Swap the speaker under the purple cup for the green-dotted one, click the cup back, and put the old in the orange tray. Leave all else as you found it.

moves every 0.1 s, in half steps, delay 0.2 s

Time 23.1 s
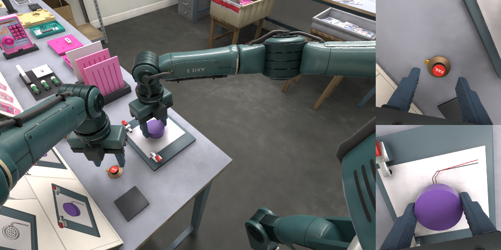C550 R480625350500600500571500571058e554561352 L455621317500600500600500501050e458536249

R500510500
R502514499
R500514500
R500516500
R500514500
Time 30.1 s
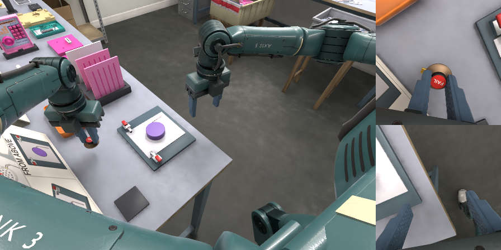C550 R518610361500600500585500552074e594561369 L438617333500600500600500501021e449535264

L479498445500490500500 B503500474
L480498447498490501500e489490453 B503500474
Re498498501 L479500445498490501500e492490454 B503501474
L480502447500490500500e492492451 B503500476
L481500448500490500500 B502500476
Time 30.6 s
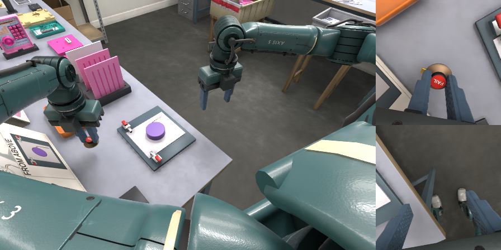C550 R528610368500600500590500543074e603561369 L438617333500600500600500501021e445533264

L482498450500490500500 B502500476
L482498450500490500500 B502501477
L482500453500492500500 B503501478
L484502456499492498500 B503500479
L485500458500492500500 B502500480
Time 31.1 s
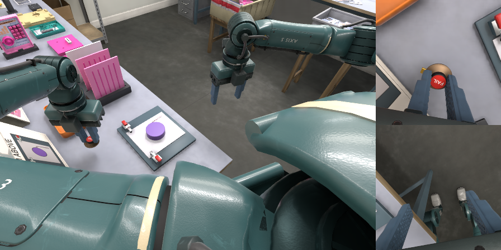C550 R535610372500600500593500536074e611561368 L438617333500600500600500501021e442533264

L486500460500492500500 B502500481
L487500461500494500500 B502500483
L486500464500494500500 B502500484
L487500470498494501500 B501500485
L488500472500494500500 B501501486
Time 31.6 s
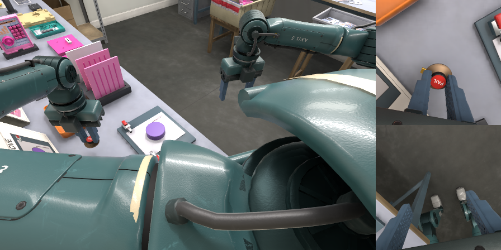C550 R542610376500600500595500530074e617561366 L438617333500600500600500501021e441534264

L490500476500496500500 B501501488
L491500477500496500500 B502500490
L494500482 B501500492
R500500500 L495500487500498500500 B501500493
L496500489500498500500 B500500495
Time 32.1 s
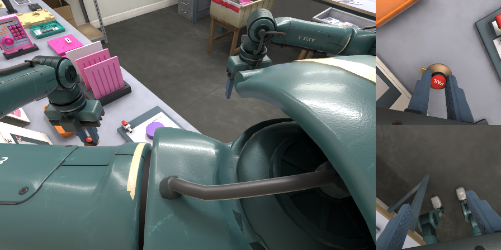C550 R547610378500600500597500525074e621561365 L438617333500600500600500501021e440534264

B500500497
hold
L499498498
hold
L500500500
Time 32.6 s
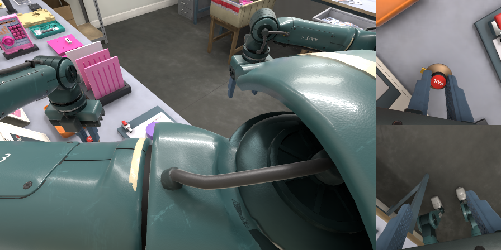C550 R548610378500600500597500524074e622561364 L438617333500600500600500501021e440534264

hold
hold
hold
L488500512
L473500525
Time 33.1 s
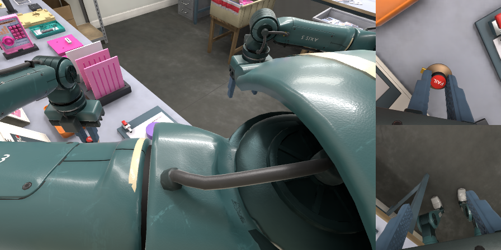C550 R548610378500600500597500524074e622561365 L438617333500600500600500501021e440534264

L453502543
L440502556
L432502565
L426502568
L428502567
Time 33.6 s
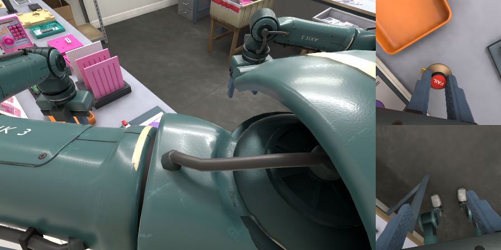C550 R548610378500600500597500524074e622561365 L424618347500600500600500501021e441535277

L436504561
L454510545
L473516525
L487512510
hold
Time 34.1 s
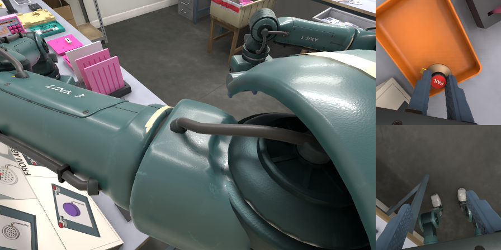C550 R548610379500600500597500524074e622561365 L412620358500600500600500501021e448541296

hold
hold
L500512500
L500524500
L500532500
L500530500
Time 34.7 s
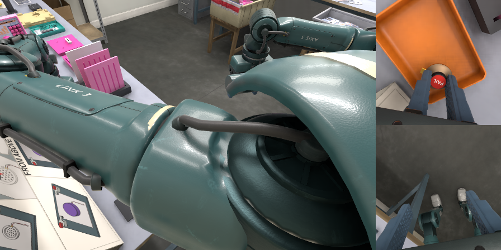C550 R548610378500600500597500524074e622561365 L412622358500600500600500501021e449543298

L500528500
L500520500e505508513
L500512500
hold
hold
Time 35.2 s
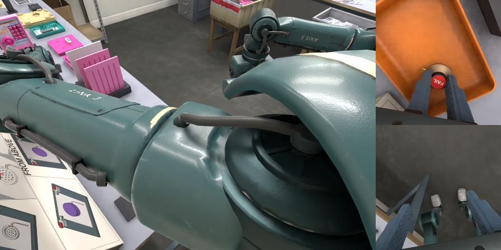C550 R548610378500600500597500524074e622561365 L412628358500600500600500501021e450546300

L499500498
L500500500498500501516
hold
L500500500500500500500
hold
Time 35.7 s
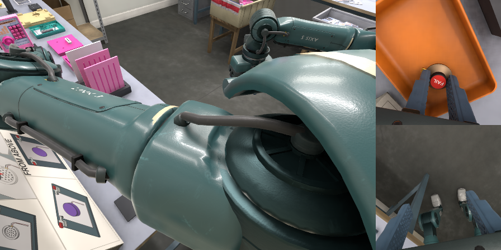C550 R548610378500600500597500524074e622561364 L412628358500600500600500501033e451546300

L500496500
L500478500
L500456500
L500428500
L500412500
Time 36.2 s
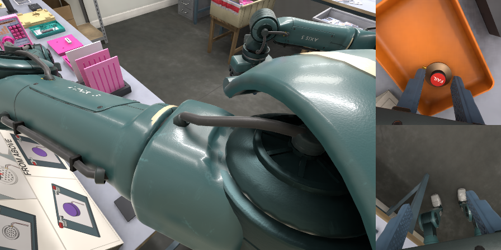C550 R548610378500600500597500524074e622561365 L412622358500600500600500501037e449543298

L500422500
L500446500
L500472500
hold
hold
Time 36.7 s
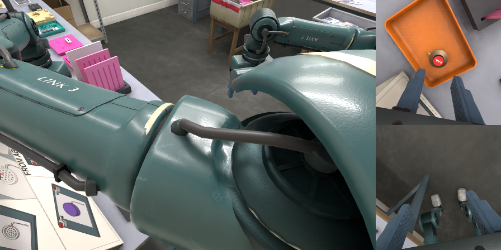C550 R548610378500600500597500524074e622561364 L412607358500600500600500501037e446535294

hold
L500500500
hold
hold
hold
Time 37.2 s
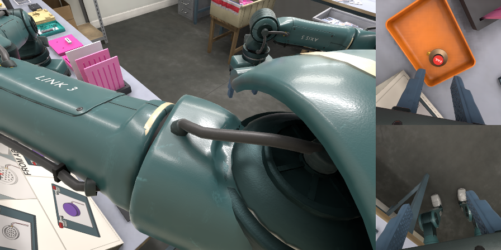C550 R548610378500600500597500524074e622561364 L412607358500600500600500501037e446535294

hold
hold
hold
hold
hold
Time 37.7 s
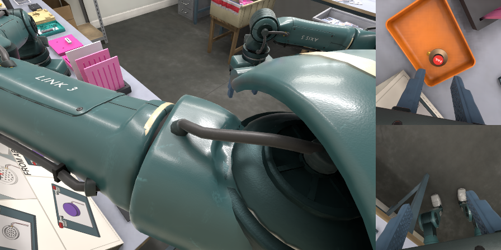C550 R548610378500600500597500524074e622561364 L412607358500600500600500501037e446535294

done
